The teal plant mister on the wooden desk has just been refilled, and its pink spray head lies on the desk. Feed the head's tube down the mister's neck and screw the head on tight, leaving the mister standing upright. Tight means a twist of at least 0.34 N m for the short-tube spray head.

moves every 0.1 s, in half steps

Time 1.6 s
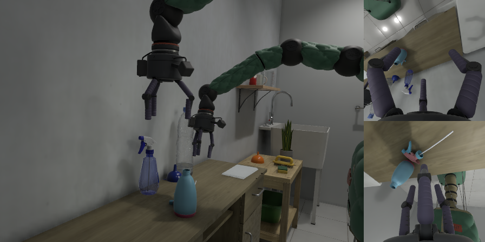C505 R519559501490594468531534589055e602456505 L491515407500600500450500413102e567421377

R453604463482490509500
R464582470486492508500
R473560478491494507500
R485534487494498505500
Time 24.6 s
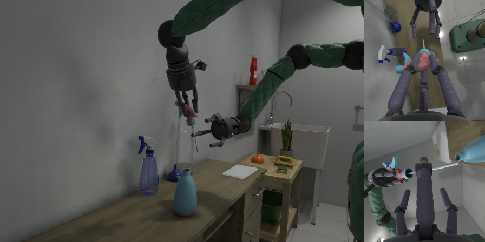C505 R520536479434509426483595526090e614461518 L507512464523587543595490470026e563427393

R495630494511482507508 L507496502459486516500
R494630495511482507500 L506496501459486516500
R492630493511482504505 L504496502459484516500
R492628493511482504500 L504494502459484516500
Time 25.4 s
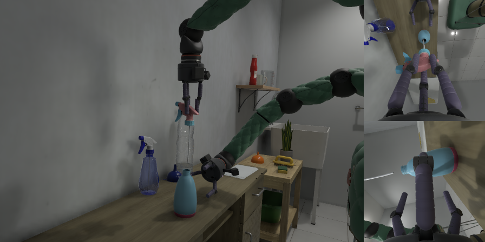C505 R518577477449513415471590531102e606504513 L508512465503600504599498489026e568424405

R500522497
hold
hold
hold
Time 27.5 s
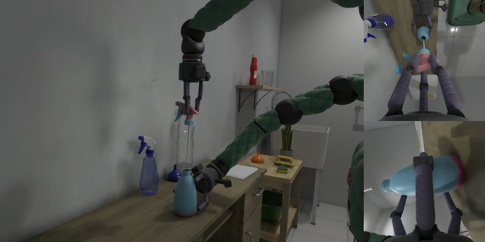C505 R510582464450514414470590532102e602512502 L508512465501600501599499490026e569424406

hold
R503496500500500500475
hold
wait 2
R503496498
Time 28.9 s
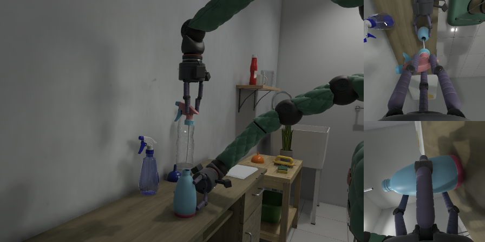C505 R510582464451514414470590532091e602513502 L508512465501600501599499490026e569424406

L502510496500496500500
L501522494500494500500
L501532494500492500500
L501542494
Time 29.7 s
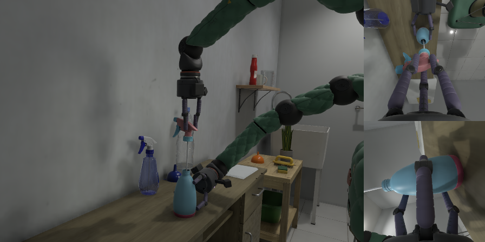C505 R510582464451514414470590532091e602513502 L507527464503600501600498495026e565429407

L494586499502500493500
L492580499504500489500
L493572498506500485500
L490560497508500481500
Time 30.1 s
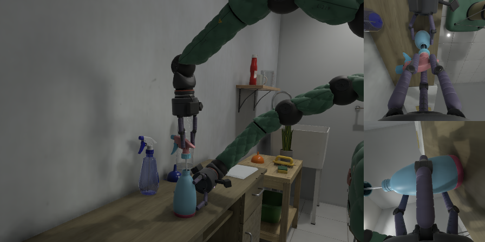C505 R510582464451514414470590532091e602513502 L506540464509600503599491495026e560438410

L492552496508500478500
L492540496507500480500
L495530496507500482500
L498516497
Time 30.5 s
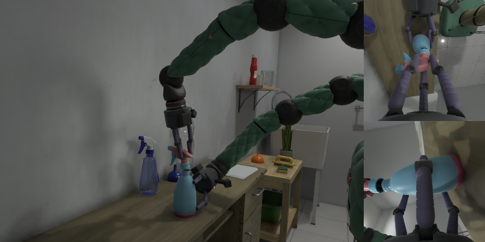C505 R510582464451514414470590532091e602513502 L504548463521598507598480494026e554448411

hold
hold
hold
L502502503500502500500
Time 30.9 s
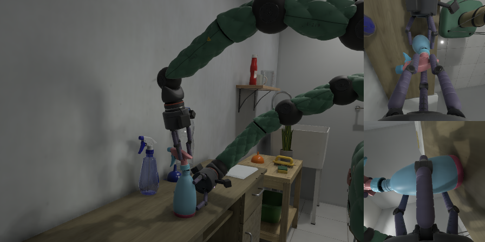C505 R510582464451514414470590532091e602513502 L504548463522597508598479494026e554449410

L502506503499502498500
L504508505
L505504504
L508500504
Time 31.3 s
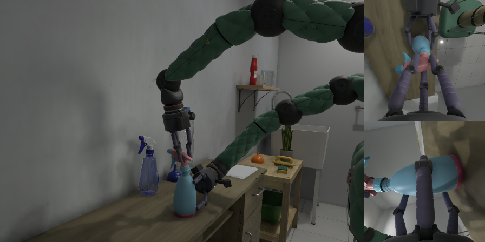C505 R510582464451514414470590532091e602513502 L504550464523597507597478493026e553451411

L510498503
L512498503499506506500
L514496502500512510500
L518498504498522517500
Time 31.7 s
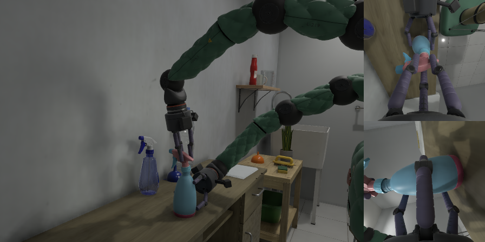C505 R510582464451513414470590531091e602513502 L505550464519598506598482490026e554449412

L518498504497530522500
L519500505495538526500
L520502503495544526500
L517504502496548521500
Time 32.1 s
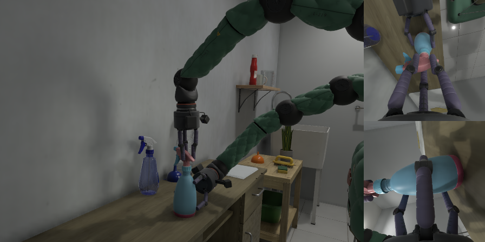C505 R510582464450513414470590532091e602513502 L507549465504600501595496470026e558443412

L513506500497550512500
L509508498498550504500
L504504499500548500500
L503504498502540499500
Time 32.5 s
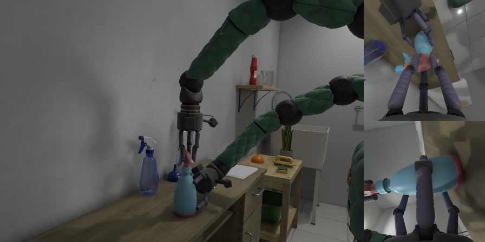C505 R510582464451514414470590531091e602513502 L508551465500600499583499445026e559441412

L502506499502530499500
L502506499
L502502499500508500500
hold
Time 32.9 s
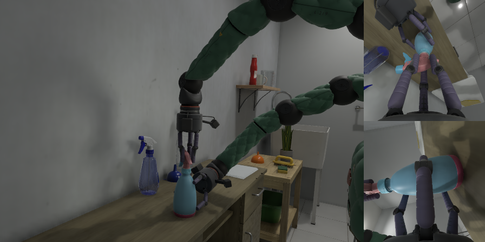C505 R510582464450514414470590532091e602513502 L508551464501600499577499437026e559442412

hold
hold
L503500498500524500500
L503498498500550500500
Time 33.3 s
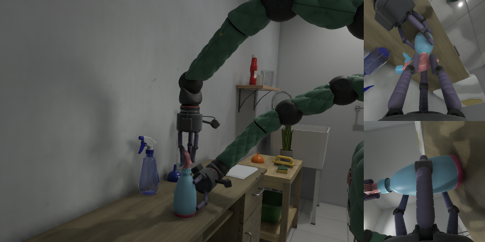C505 R510582464450514414470590532091e602513502 L508551464501600499574499432026e559442412

L503498498500584500500
L504498495500608500500
L502498496500626500500
L501498494500632500500
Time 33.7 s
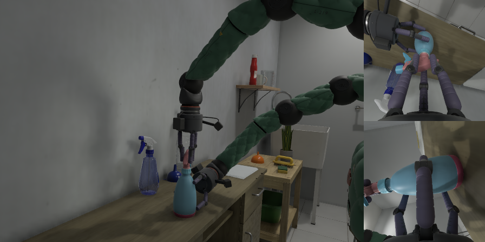C505 R510582464450514414470590532091e602513502 L508552464500600499522499402026e559441412

L501498494500634500500
L499498496500634500500
L500498497500634500500
L499498498500634500500
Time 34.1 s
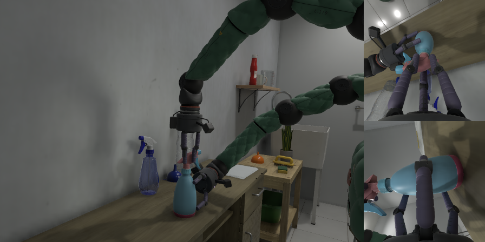C505 R510582464450514414470590532091e602513502 L507552463499600499449499414026e559441412

L499498498502634499500
L499498498502634499500
L498498501502634499500
L498498501500634500500
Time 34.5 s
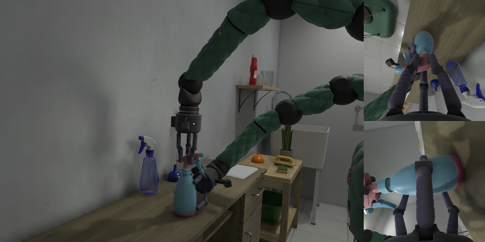C505 R510582464450514414470590532091e602512502 L506552463499600499404499473026e558441411

L500498503500636500500
L500498503502636499500
L501498504502636499500
L501498504500634497500
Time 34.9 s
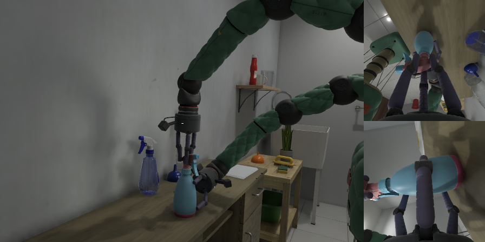C505 R510582464451514414470590532091e602512502 L505552463499600500412499548026e558441411

L502498506499634498500
L504498505499634498500
L504498505502634499500
L505498504502634499500
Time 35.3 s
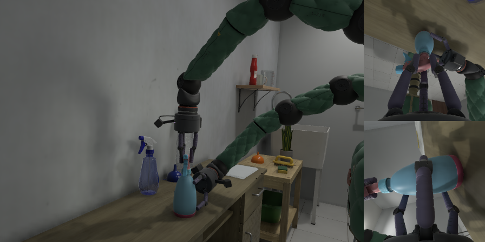C505 R510582464451514414470590532091e602513502 L505552464499600501469499595026e558441412

L506498505500634497500
L506498505499632498500
L508498504499620498500
L507498502500600500500
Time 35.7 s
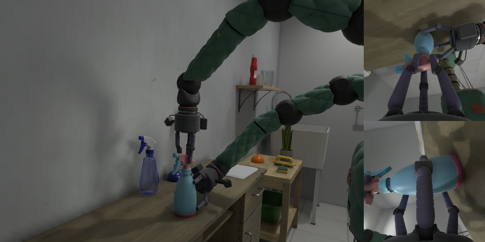C505 R510582464451514414470590532091e602513502 L506552465500600501540499592026e558442412

L506498501502566499500
hold
hold
hold
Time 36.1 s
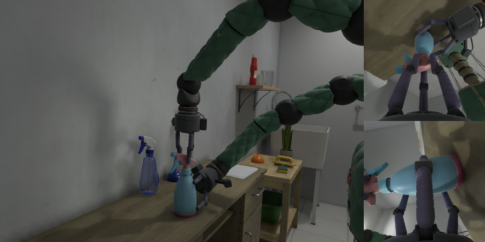C505 R510582464451514414470590532091e602512502 L506552465500600501559499581026e558442412

hold
L503498500500500500527
hold
hold
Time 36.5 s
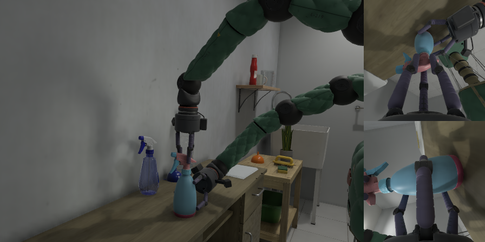C505 R510582464451514414470590532091e602513502 L506552465500600501559499581028e558442412

hold
L502496499
hold
L502492499
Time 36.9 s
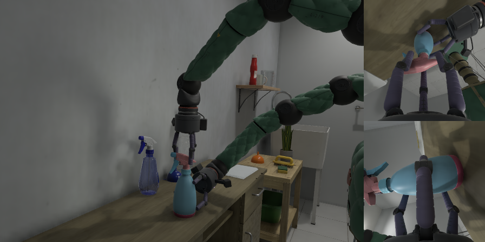C505 R510582464451514414470590532091e602512502 L506552465500600501559499581053e558442412

L502476499
L503458500498496501500
L503444500498486501500
L504444499497470500500
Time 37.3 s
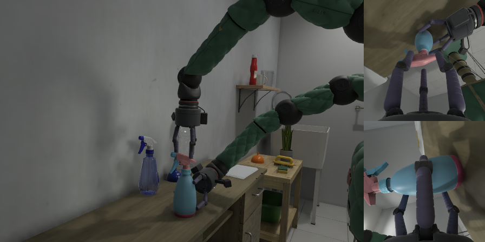C505 R510582464451514414470590532091e602512502 L506546465500600500555500583053e559439412

L503454498499442498500
L500468497500412500500
L500482497500384500500
L502492496500364500500
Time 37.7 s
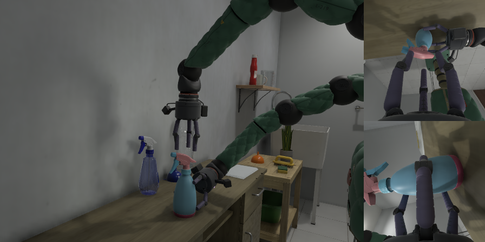C505 R510582464451514414470590532091e602513502 L506542465500600500509500600053e560436411

L502494496500352500500
L502496496500348500500
L503496498500346500500
L503498498500346500500e492502503
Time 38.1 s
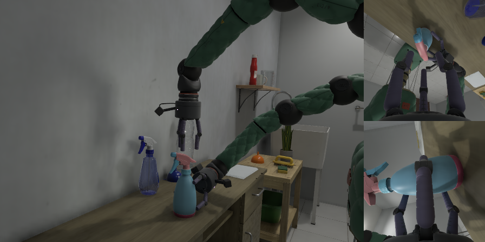C505 R510582464451514414470590532091e602513502 L506542464500600500430500572053e560436410

L502496496500346500500
L502496496500348500500
L502498496500348500500
L503498498500346500500
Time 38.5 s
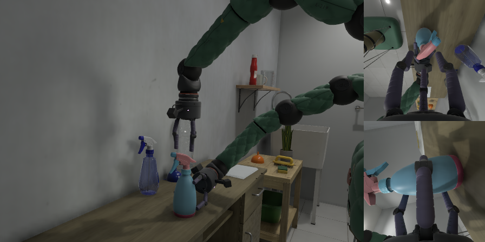C505 R510582464451514414470590532091e602513502 L506541464500600500400500493053e560435410

L502496496500346500500
L502496496500346500500
L502496496500346500500
L502496496500346500500
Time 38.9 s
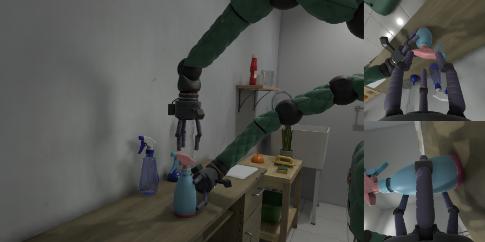C505 R510582464451514414470590532091e602513502 L506541463500600500442500419053e560435410

L503498498499346498500
L500496497500348500500
L502496496500348500500
L502496496500348500500
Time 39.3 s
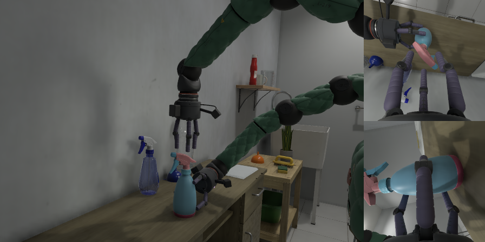C505 R510582464451514414470590532091e602513502 L506542463500600500524500403053e560436410

L502496496500346500500
L502498496500348500500
L503502498500358500500
L503508498500374500500
